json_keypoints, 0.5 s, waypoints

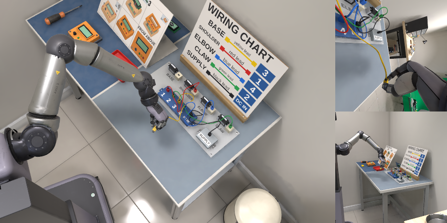R 46 -537 133, -24 35 -90, -82 -57 0, 3, tips 12 28 104, 13 49 105, 6 37 54, -8 35 48. Base. Camera -394 -377 1286, 38 -18 -91, -38 -93 2
{"arm": {"points": [75.0, -579.1, 241.1, 55.0, -530.4, 132.6, 36.2, -543.4, 132.6], "thumb": [12.5, 27.7, 103.9], "index": [13.3, 48.9, 104.6], "middle": [5.7, 37.5, 54.2], "ring": [-8.5, 35.5, 48.1]}, "base": [0.0, 0.0, 0.000]}

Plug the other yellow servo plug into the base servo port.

{"arm": {"points": [159.9, -629.6, 252.1, 174.3, -635.5, 132.7, 156.5, -644.6, 132.6], "thumb": [12.9, 32.3, 103.0], "index": [13.9, 44.6, 103.2], "middle": [5.7, 37.7, 54.4], "ring": [-8.5, 35.3, 48.1]}, "base": [-0.1, -0.4, 0.000]}
